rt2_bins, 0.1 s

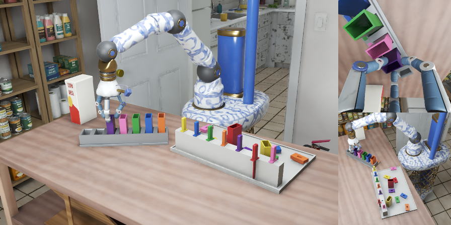R 599 -118 1081, 2 -6 -100, 91 -42 5, 35, tips 0 -25 146, 22 12 146, -23 12 146. Base. Camera 1477 826 1611, -74 -56 -38, -59 81 -4

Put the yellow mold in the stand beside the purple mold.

0 126 137 138 129 128 124 189 128 128 128 129 129 128 128 128 128 128 128 128
